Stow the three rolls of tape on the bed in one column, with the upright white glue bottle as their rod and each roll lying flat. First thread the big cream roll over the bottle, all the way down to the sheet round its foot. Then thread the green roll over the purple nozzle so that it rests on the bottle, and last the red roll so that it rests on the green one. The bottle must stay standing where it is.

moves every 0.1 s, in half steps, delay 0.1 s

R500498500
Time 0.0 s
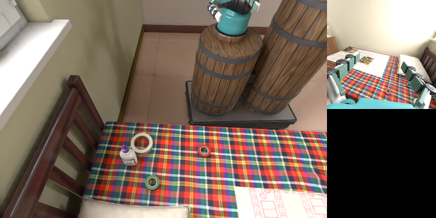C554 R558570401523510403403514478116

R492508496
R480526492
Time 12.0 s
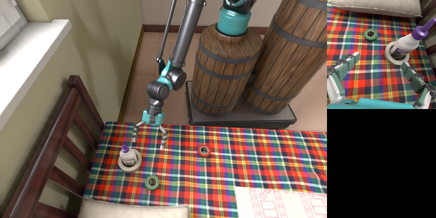C554 R480687341481575437404499528116

R571472441525496492500
R532488418525496492500
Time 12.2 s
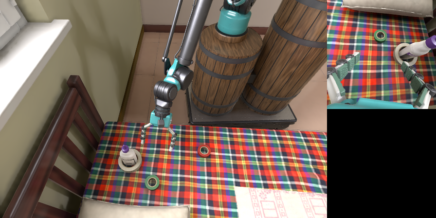C554 R489684336484582444404500526113

R493502406523494493500
R466514406519494494500
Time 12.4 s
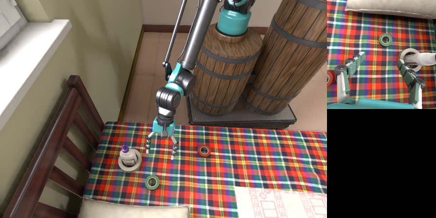C554 R491683326488587453403500525089

R460520416513496496500
R471526442506498498500
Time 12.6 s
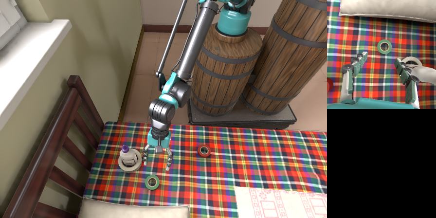C554 R487685316491591459403500523082

R484528471
R493518490
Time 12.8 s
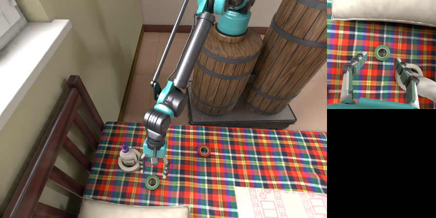C554 R484689311492592461403500522082

R497506497
hold
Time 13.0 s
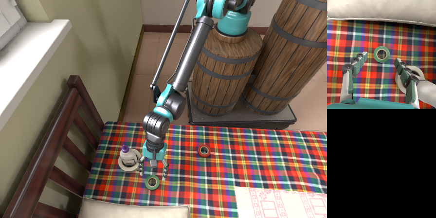C554 R484691310491592461403500522082

R501498502
hold
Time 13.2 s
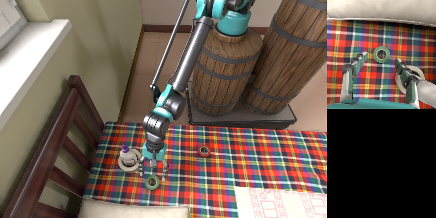C554 R484691310491591460403500522082

hold
hold
R499510496
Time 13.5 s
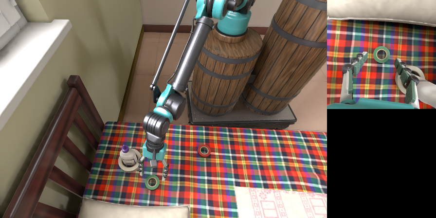C554 R484691310491591460403500522082

R497528490
R496538487
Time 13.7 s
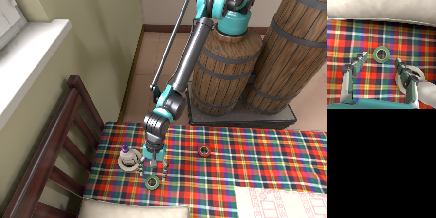C554 R483692309491591460403500522082

R498540486
R499532490
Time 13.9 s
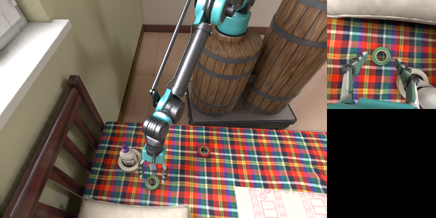C554 R483697308491591460403500522082

R498520492500500500469
R499510496
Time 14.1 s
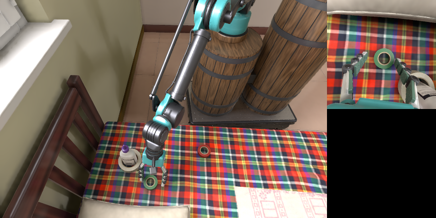C554 R483701306491591460403500522083

hold
hold
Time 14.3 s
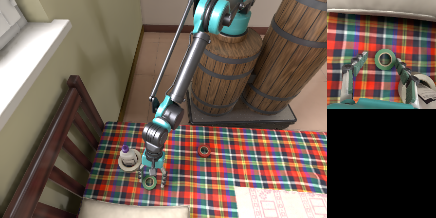C554 R482702306491591461403500522083

hold
hold
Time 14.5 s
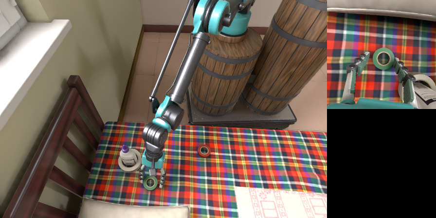C554 R482703306491591461403500523065

hold
hold
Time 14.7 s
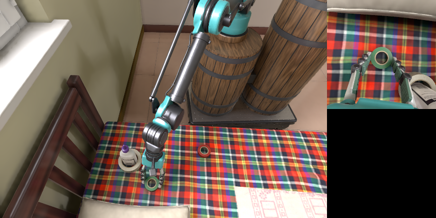C554 R482703306491591460403500522059

hold
R502478499
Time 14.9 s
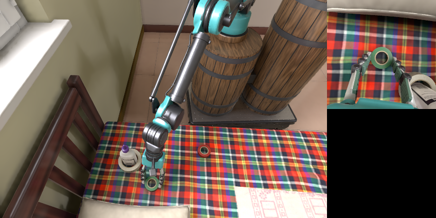C554 R482703306491591460403500522059

R503458501500500500500
R497434505500502500500
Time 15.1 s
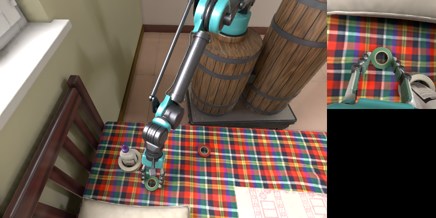C554 R482700305491591461403500522059

R494414508500504500500
R490404514500506500500
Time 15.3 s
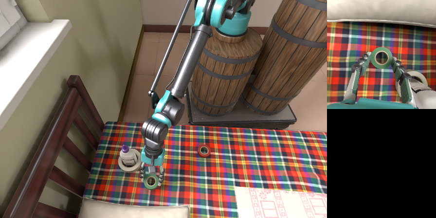C554 R482692306491592461403500523059

R485402518498508501500
R478404522498508501500
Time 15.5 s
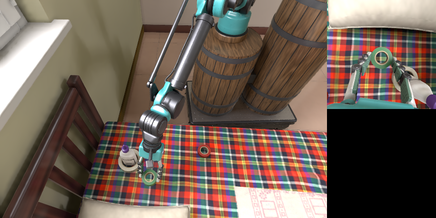C554 R480682308490592461403500526059

R473406528500508500500
R467410534500508500500
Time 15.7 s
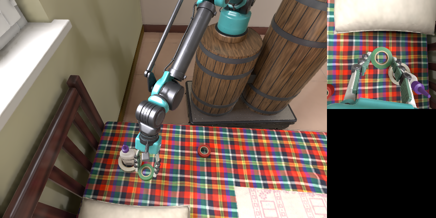C554 R478672310489591461404500529059

R462416539499508503500
R455432548499508503500
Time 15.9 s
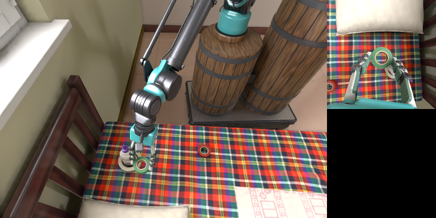C554 R474662314488592462405500532059

R447450557500508500500
R442474561500508500500
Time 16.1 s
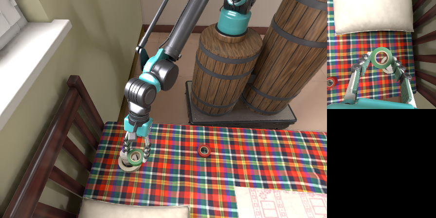C554 R468656319486591462406500535059

R441494559
R456504546500502500500
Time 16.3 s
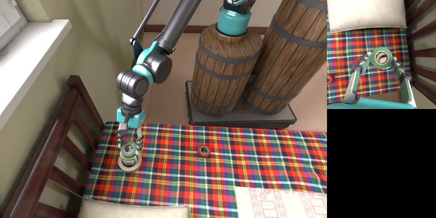C554 R462654326485591462407500537059

R472504530
R487500517
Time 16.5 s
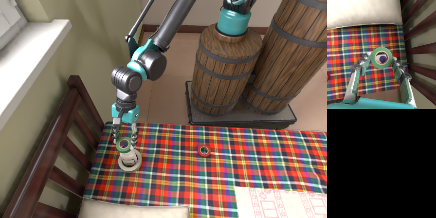C554 R457655330485591462407501537059

R494498508
hold
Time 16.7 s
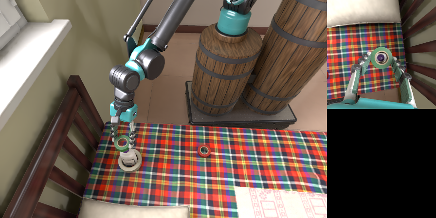C554 R456656332485591462407500537059

hold
R503496501
hold
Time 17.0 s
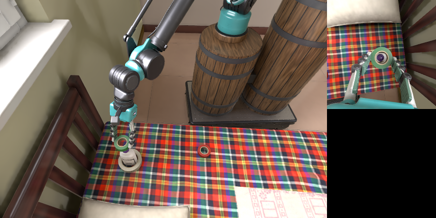C554 R456656332485591462407500537059

hold
R501516504
R501536504
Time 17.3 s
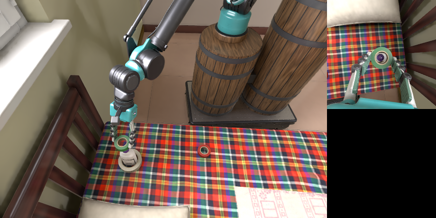C554 R456656332485591462407500537059

R501542502
R503538501
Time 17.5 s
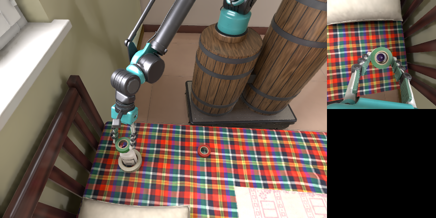C554 R456661332485591462407500537059

R503534501
R503528501
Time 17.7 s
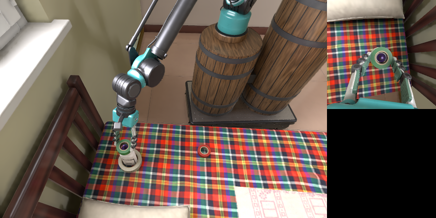C554 R456666332485591462407500537059

R501526502
R501522502
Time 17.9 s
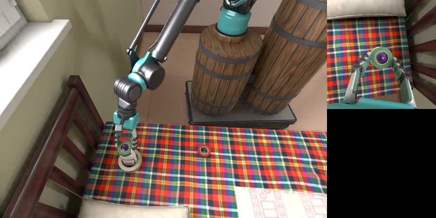C554 R456670332485591462407500537059

R501512502
hold
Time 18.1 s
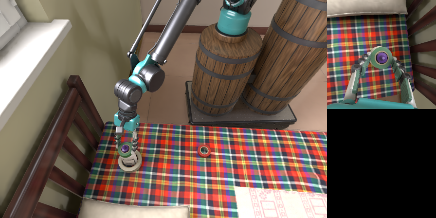C554 R456672332485591462407500537059

R503496501
hold
R503496501500500500519
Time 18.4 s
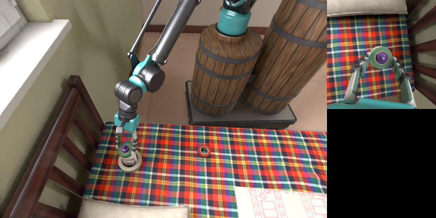C554 R456672332485591462407500537059

hold
hold
hold
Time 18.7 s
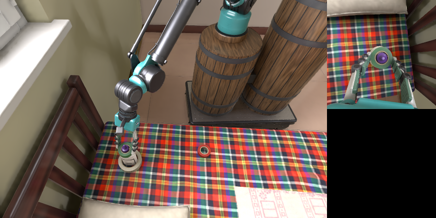C554 R456672332485591462407500538060

hold
hold
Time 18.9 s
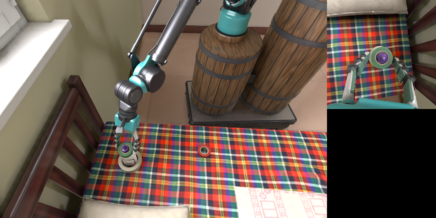C554 R456672332485591462407500537077

hold
hold
R509492520
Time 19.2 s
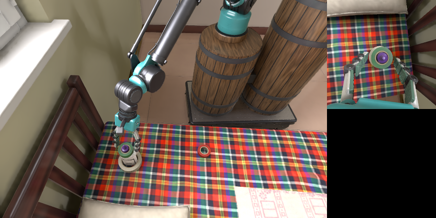C554 R456672332485591462407500537078

R519488540
R538482559
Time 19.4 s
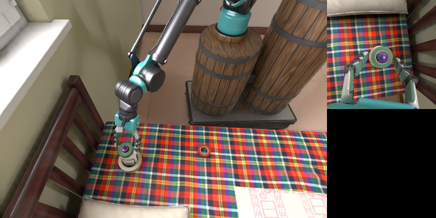C554 R457672333485591462407500537078

R557482568500498500504
R581486556502492499500
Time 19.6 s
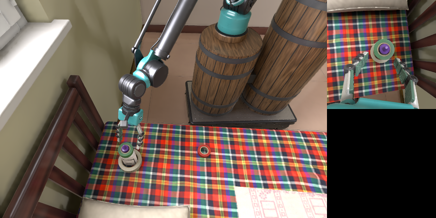C554 R460671340485591462407500537078

R597494534504488499500
R606500516506486498500
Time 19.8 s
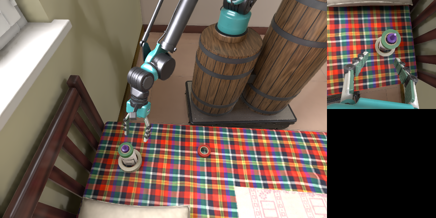C554 R469670346486591462406500535078

R607502506506486498500
R609506499504486499500
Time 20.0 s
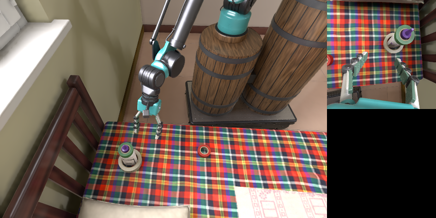C554 R480670348488592463405500530082

R608508497504484499500
R608510497504484499500
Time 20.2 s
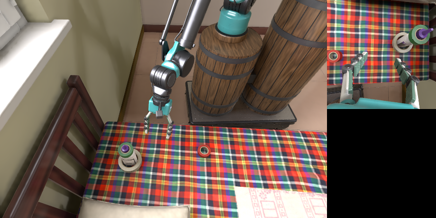C554 R492671348490592463403499525082

R606514495505484496500
R606518495505484496500
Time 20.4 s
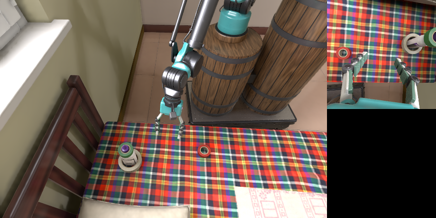C554 R503672348492593464402499520082

R604522498504486499500
R604528498504486499500
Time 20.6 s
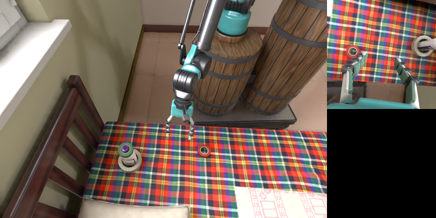C554 R515675347495594465401499514082

R600534497503486497500
R591542496503488497500
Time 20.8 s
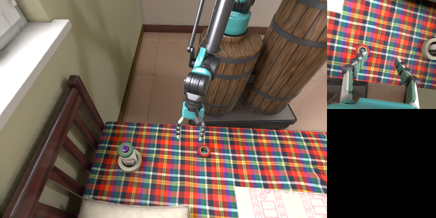C554 R526678347496594466400499509082

R580548495502492499500
R553544496
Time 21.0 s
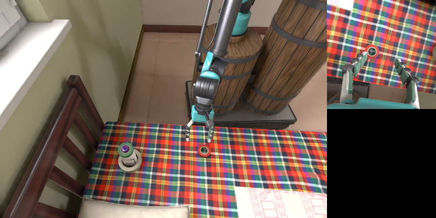C554 R536683347498594467400500504082

R524534496
R508518499
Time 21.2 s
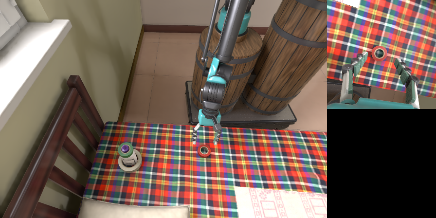C554 R543688346498594467400499503082

hold
R501498502
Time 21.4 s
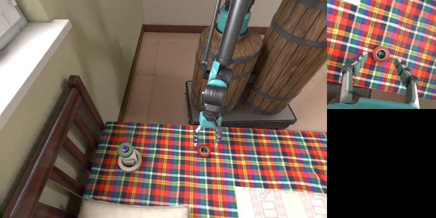C554 R544691346498594467400499503082

hold
hold
hold
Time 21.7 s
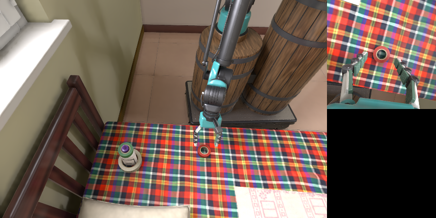C554 R544691346499595467400500503082

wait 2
R499512496
R499528492
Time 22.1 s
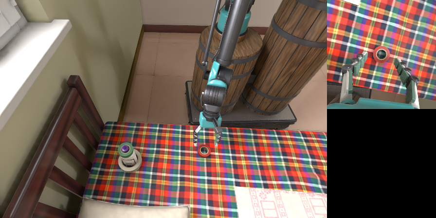C554 R544691346499595467400500503082

R499538490
R499538490
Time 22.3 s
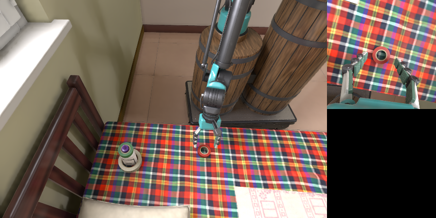C554 R544695345499595467400500503082

R499532490
R500522494500500500469
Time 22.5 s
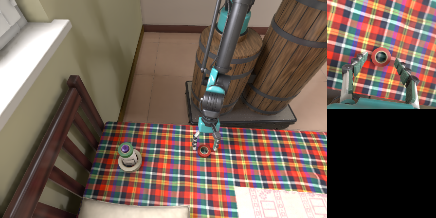C554 R543699343499594467400500503082

R501510497
hold
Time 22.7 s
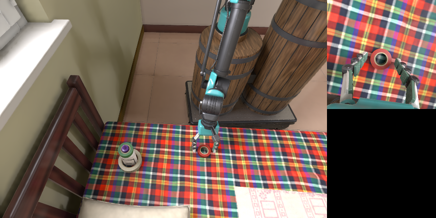C554 R543702342499595467400500503082

hold
hold
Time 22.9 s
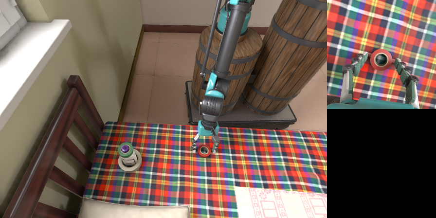C554 R543703342499595467400500503078

hold
R500498500
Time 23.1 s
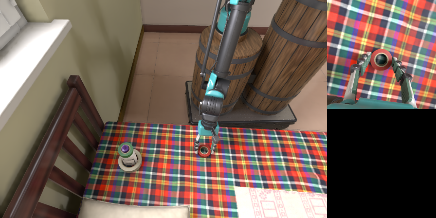C554 R543703342499595467400500503062

hold
hold
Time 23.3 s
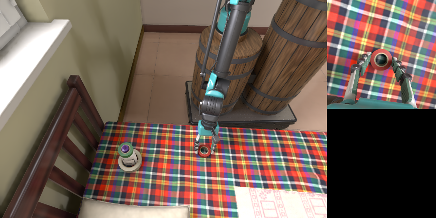C554 R543703342499595467400500503061

R498476501
R492450501
